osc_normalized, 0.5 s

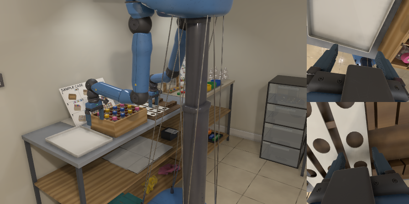R 491 -398 41, 0 0 -100, -2 -100 0, 68. L 415 274 150, 1 0 -100, 8 -100 0, 94. Base. Camera -754 1197 740, 58 -75 -32, -79 -61 -3

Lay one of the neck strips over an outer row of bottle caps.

[0.001, 0.000, -0.002, 0.000, 0.000, 0.000, -0.14, 0.000, 0.000, 0.000, 0.000, 0.000, 0.000, -1.00, 0.000, 0.000, 0.000]
